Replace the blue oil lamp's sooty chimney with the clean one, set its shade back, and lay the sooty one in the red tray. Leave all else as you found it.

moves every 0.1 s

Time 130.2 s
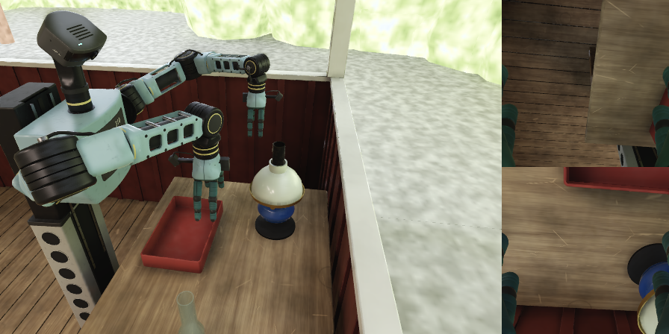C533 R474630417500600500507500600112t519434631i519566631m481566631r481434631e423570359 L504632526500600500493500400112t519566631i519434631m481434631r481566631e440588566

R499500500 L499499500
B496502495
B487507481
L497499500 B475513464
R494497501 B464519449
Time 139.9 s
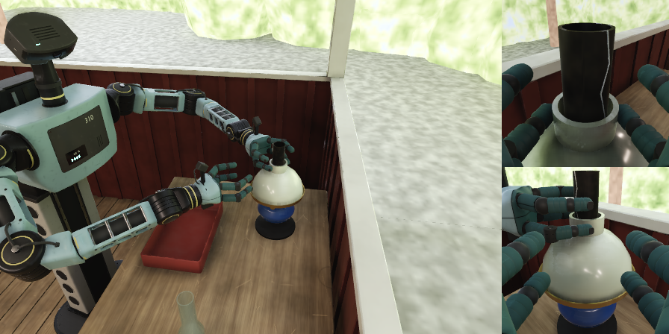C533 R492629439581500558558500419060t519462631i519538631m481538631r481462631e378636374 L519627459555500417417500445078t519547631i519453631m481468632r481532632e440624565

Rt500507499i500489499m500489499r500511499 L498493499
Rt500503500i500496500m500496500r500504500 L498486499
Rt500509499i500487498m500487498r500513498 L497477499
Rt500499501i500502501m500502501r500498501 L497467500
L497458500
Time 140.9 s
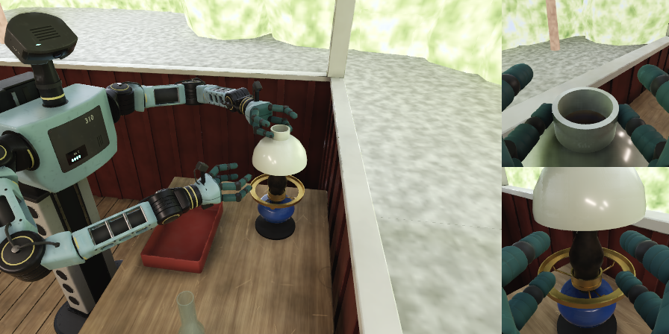C533 R492629439581500558558500419051t519466631i519534631m481534631r481466631e378636374 L520597459555501417417500445078t519547631i519453631m481468632r481532632e442615564

L499445502
R499499501 L502452508499498500500
R501499502 L507460515499496499500
R507498506 L513472526500493499500
R513497511 L519482536500491499500
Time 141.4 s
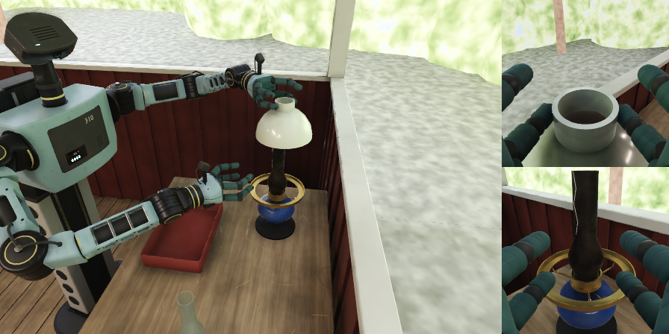C533 R494629440581500558558500419051t519466631i519534631m481534631r481466631e379637375 L523580465559500420420500441078t519547631i519453631m481468632r481532632e443608563

R522496517 L524490545500489500500
R528496521 L526495549499488500500
R532496523 L525498546499488500500
R532496522 L522500540500489500500
R530497521 L515499529500492500500
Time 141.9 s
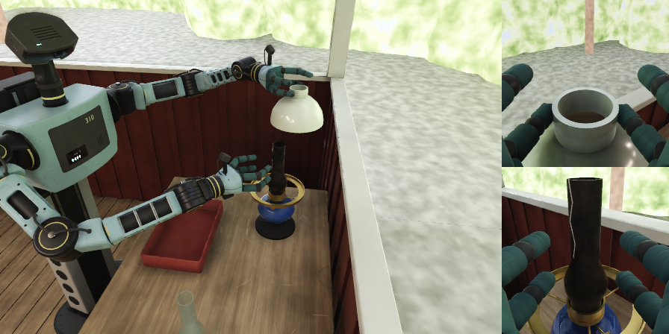C533 R507628449581500559559500419051t519466631i519534631m481534631r481466631e390637388 L534579484572500430430500428078t519547631i519453631m481468632r481532632e440608568

R528498520 L509498519500495500500
R526498519 L504498510500497500500
R524499518
R518499515
R512500510
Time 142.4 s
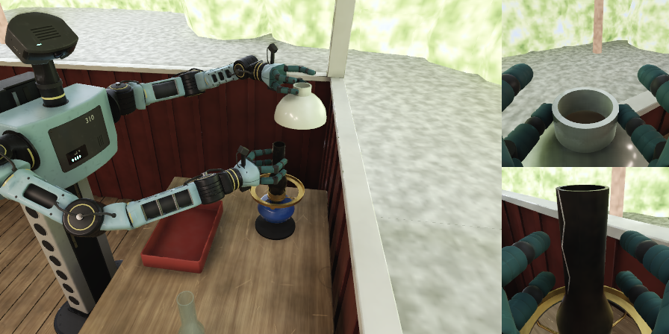C533 R518628457581500559559500419051t519466631i519534631m481534631r481466631e398636404 L537579488574500433433500426078t519547631i519453631m481468632r481532632e440608569

R505499505
hold
hold
hold
hold
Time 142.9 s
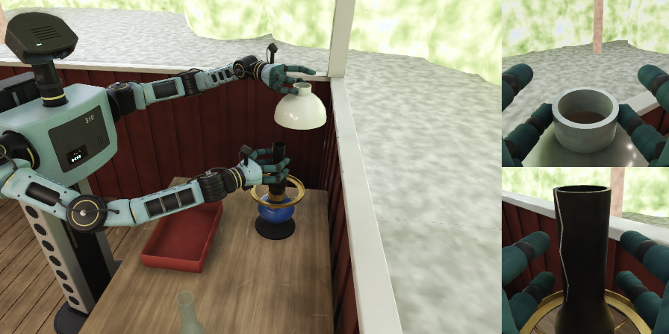C533 R519628457581500558558500419051t519466631i519534631m481534631r481466631e400635407 L536578488574500433433500426078t519547631i519453631m481468632r481532632e440608569

hold
hold
R496498500 L497498499
R495497499 L495497499
hold
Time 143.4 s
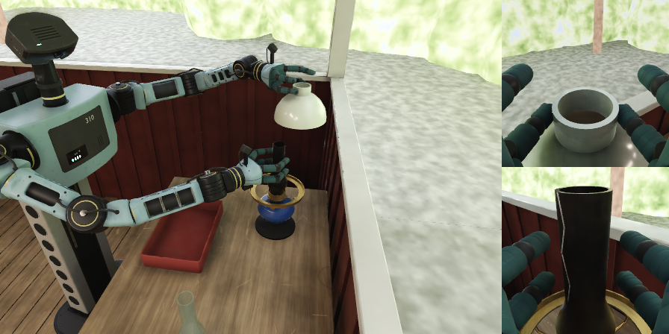C533 R519627458581500558558500419051t519466631i519534631m481534631r481466631e400635407 L536578488574500433433500426078t519547631i519453631m481468632r481532632e440608569

R496498499
hold
hold
Rt500505500i500495500m500495500r500505500
hold
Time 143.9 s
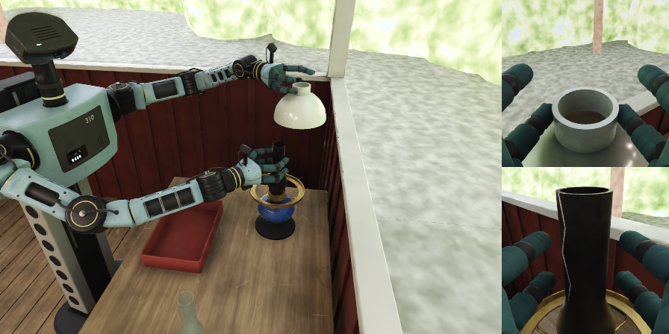C533 R519627458581500558558500419048t519468631i519532631m481532631r481468631e399635406 L536578488574500433433500426078t519547631i519453631m481468632r481532632e439607569

Rt500505500i500495500m500495500r500505500
Rt500505500i500495500m500495500r500505500
Rt500505500i500495500m500495500r500505500
Rt500505500i500495500m500495500r500505500
Rt500505500i500495500m500495500r500505500
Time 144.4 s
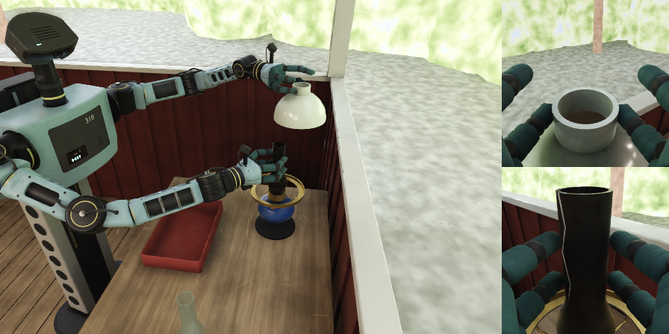C533 R519627457581500558558500419035t519475631i519526631m481526631r481474631e399635406 L536578488574500433433500426078t519547631i519453631m481468632r481532632e439607569

Rt500505500i500495500m500495500r500505500
Rt500501500i500495500m500495500r500505500
Rt500503499i500495499m500495499r500504499
Rt500508497i500488496m500488496r500511496
Rt500513495i500481493m500481493r500519493
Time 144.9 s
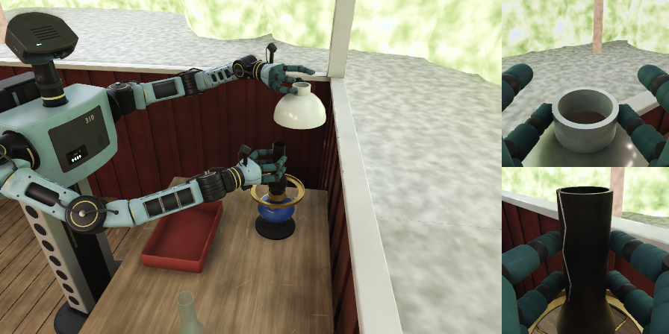C533 R519627457581500558558500419029t519477631i519523631m481523631r481477631e399635406 L536578488574500433433500426078t519547631i519453631m481468632r481532632e439607569

R497498500t500514495i500480492m500480492r500520492
R497494499t500513496i500480493
R497489499r500519493
R497480499
R496473500
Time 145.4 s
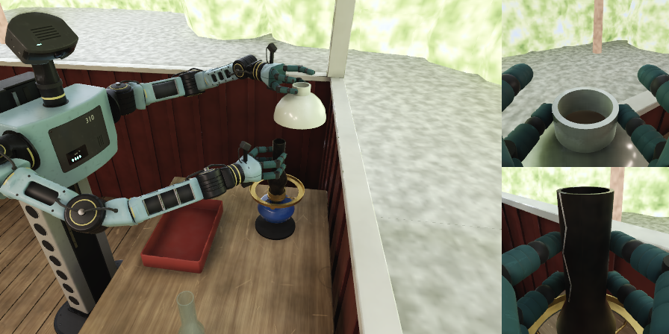C533 R519625457581500558558500419028t519478630i519523631m481523631r481478631e400633405 L536578488574500433433500426078t519547631i519453631m481468632r481532632e439607569

R493467499499500500500
R489466497497500502500
R476472494491500505500
R462482490484499509500
R449495486479499513500
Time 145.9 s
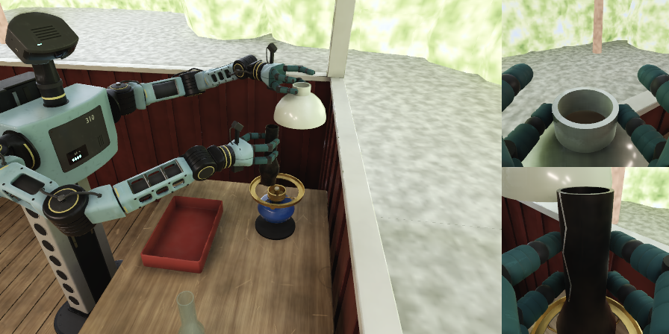C533 R511613456581512558559494419028t519478630i519523631m481523631r481478631e399619392 L536578488574500433433500426078t519547631i519453631m481468632r481532632e439607569

R441505483475498516500
R439511484473498518500
R440515486471496518500
R443518489471494519500
R445522491472493519500
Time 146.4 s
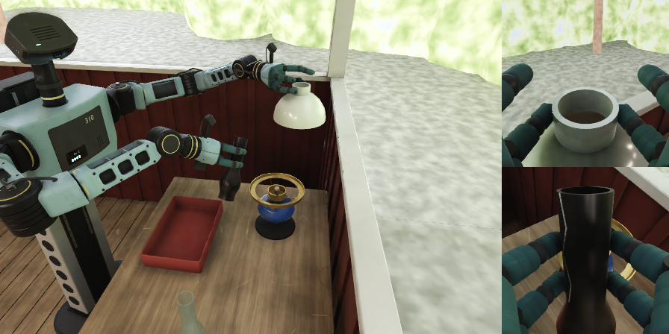C533 R487620449571552548565478427028t519478630i519523631m481523631r481478631e388603376 L536578488574500433433500426078t519547631i519453631m481468632r481532632e439608569

R447525494473492520500
R449528495473491521500
R452532498473490522500e503481508
R454536500474489522500
R457540502475489522500
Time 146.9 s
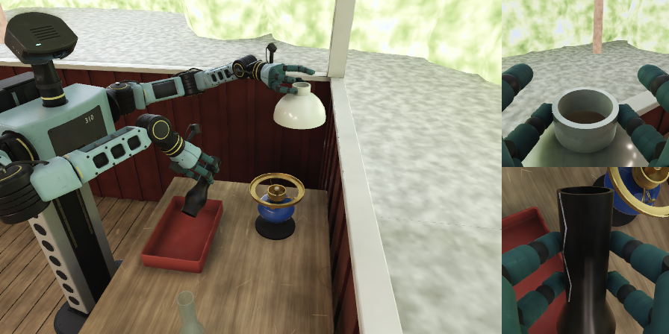C533 R466634447546584529580475446028t519478630i519523631m481523631r481478631e386595377 L536578488574500433433500426078t519547631i519453631m481468632r481532632e439607569

R459543504476488523500
R462547506478487524500
R464550508479487524500
R467552510480487524500
R470552511482488523500
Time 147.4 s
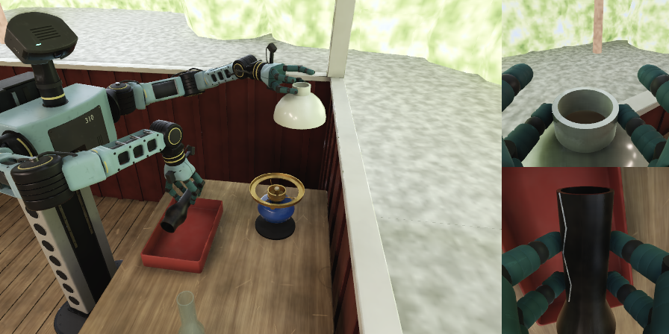C533 R451655449511599504594490467028t519478630i519523631m481523631r481478631e394595386 L536578488574500433433500426078t519547631i519453631m481468632r481532632e439607569

R476543510486490519500
R482532508490493514500
R489518504494496508500
hold
hold
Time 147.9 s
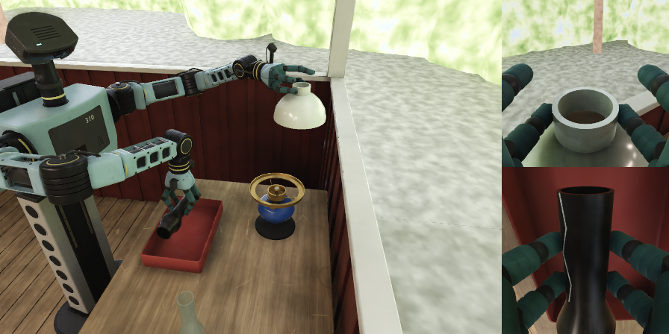C533 R445666451495600492597503475028t519478630i519523631m481523631r481478631e400600396 L536578488574500433433500426078t519547631i519453631m481468632r481532632e439607569

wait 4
R499499500
R500500500
hold
hold
hold
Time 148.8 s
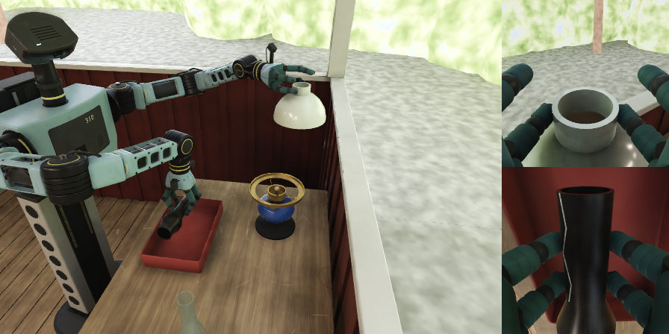C533 R446667452495600492597503476028t519478630i519523631m481523631r481478631e401600396 L536578488574500433433500426078t519547631i519453631m481468632r481532632e439607569

R498504499
R497511499
R497521498
R497528498
R497530498
